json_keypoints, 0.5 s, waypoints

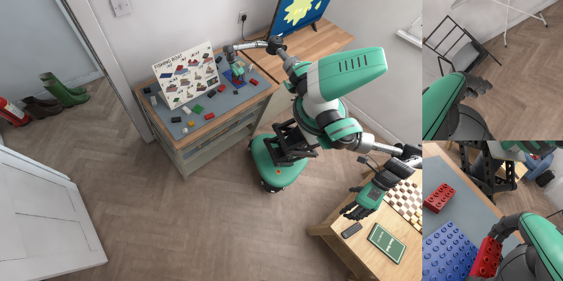R 382 -432 81, 1 0 -100, -55 83 0, 59, tips 15 10 124, 24 83 125, 6 84 125, -10 42 56, -22 42 51. L 245 500 265, 0 1 -100, -77 -64 0, 96, tips 15 12 123, 21 -106 124, 4 -106 125, -13 -107 122, -28 -104 102. Base. Camera 865 476 1054, -16 -44 -88, -96 26 4
{"right": {"points": [380.9, -432.4, 201.0, 404.2, -464.8, 81.1, 360.6, -399.1, 80.8], "thumb": [15.2, 9.6, 124.5], "index": [23.9, 83.2, 125.2], "middle": [6.5, 83.8, 125.4], "ring": [-10.0, 42.0, 56.1], "little": [-21.9, 41.9, 50.6]}, "left": {"points": [244.7, 499.1, 385.4, 199.9, 462.9, 265.1, 289.3, 536.8, 265.6], "thumb": [15.1, 12.0, 123.1], "index": [21.1, -105.7, 124.2], "middle": [4.0, -106.3, 125.3], "ring": [-12.5, -106.8, 121.6], "little": [-28.1, -104.4, 102.2]}, "base": [0.0, 0.0, 0.000]}

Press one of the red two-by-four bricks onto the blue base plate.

{"right": {"points": [339.1, -498.8, 190.8, 350.2, -528.9, 70.8, 327.4, -468.7, 70.8], "thumb": [15.4, 23.1, 123.5], "index": [23.4, 76.0, 124.7], "middle": [6.2, 77.0, 124.4], "ring": [-10.5, 41.5, 56.7], "little": [-21.4, 41.5, 50.8]}, "left": {"points": [244.8, 499.1, 385.5, 200.0, 463.0, 265.2, 289.5, 536.8, 265.7]}, "base": [-0.1, 0.1, 0.000]}
